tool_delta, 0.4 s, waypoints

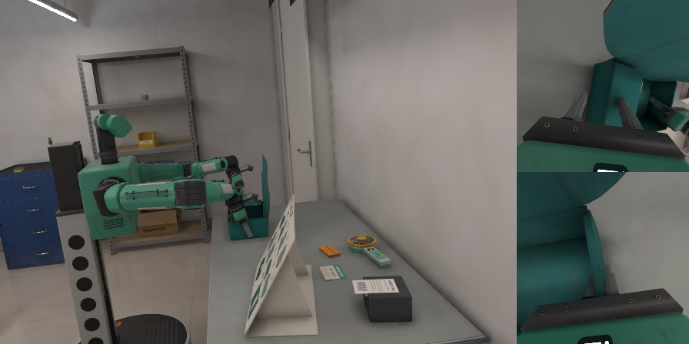R -93 625 1699, 33 94 2, 7 -1 -100, 9. L -112 554 1982, 33 86 -39, 7 -44 -90, 58. Base. Camera 647, -2 21 98, 100 9 0

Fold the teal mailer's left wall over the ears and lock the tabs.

R494502523499505500499 L494522524519500506501 B500500500
